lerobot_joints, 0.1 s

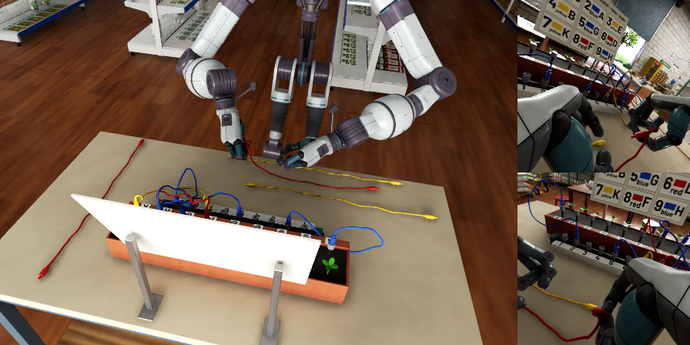R joints 35 32 -29 109 38 -75 40, 659 -114 87, -10 33 -94, 99 7 -8, 0, tips 24 50 133, 28 64 134, 9 56 78. L joints 40 43 -52 101 82 -22 35, 641 3 95, -11 -88 -46, -99 14 -3, 12, tips 24 -35 133, 26 -81 136, 9 -54 93. Torso joints 552. Base. Camera 1589 101 861, -74 -13 -66, -21 98 4
{"right_j1.pos": 34.9, "right_j2.pos": 31.5, "right_j3.pos": -28.7, "right_j4.pos": 108.8, "right_j5.pos": 37.6, "right_j6.pos": -75.4, "right_j7.pos": 39.7, "right_grip.pos": 0, "right_thumb_x.pos": 24.0, "right_thumb_y.pos": 49.6, "right_thumb_z.pos": 132.6, "right_index_x.pos": 28.2, "right_index_y.pos": 63.7, "right_index_z.pos": 133.8, "right_middle_x.pos": 8.9, "right_middle_y.pos": 55.6, "right_middle_z.pos": 78.1, "left_j1.pos": 40.3, "left_j2.pos": 42.6, "left_j3.pos": -52.3, "left_j4.pos": 101.1, "left_j5.pos": 82.0, "left_j6.pos": -22.1, "left_j7.pos": 35.5, "left_grip.pos": 10, "left_thumb_x.pos": 24.1, "left_thumb_y.pos": -35.1, "left_thumb_z.pos": 133.3, "left_index_x.pos": 25.8, "left_index_y.pos": -80.8, "left_index_z.pos": 135.5, "left_middle_x.pos": 8.6, "left_middle_y.pos": -54.4, "left_middle_z.pos": 92.9, "t1.pos": 552.4, "forward.pos": 0.0, "left.pos": 0.0, "turn_left.pos": 0.0}

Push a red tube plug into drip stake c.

{"right_j1.pos": 34.7, "right_j2.pos": 31.5, "right_j3.pos": -28.7, "right_j4.pos": 108.7, "right_j5.pos": 37.6, "right_j6.pos": -75.2, "right_j7.pos": 39.6, "right_grip.pos": 0, "right_thumb_x.pos": 26.5, "right_thumb_y.pos": 62.2, "right_thumb_z.pos": 125.6, "right_index_x.pos": 30.2, "right_index_y.pos": 53.7, "right_index_z.pos": 128.4, "right_middle_x.pos": 8.9, "right_middle_y.pos": 55.6, "right_middle_z.pos": 78.5, "left_j1.pos": 39.9, "left_j2.pos": 39.8, "left_j3.pos": -53.4, "left_j4.pos": 98.7, "left_j5.pos": 84.6, "left_j6.pos": -20.0, "left_j7.pos": 33.9, "left_grip.pos": 10, "left_thumb_x.pos": 24.2, "left_thumb_y.pos": -35.4, "left_thumb_z.pos": 133.4, "left_index_x.pos": 25.5, "left_index_y.pos": -80.3, "left_index_z.pos": 135.4, "left_middle_x.pos": 8.6, "left_middle_y.pos": -54.5, "left_middle_z.pos": 93.0, "t1.pos": 553.0, "forward.pos": 0.0, "left.pos": -0.1, "turn_left.pos": 0.0}
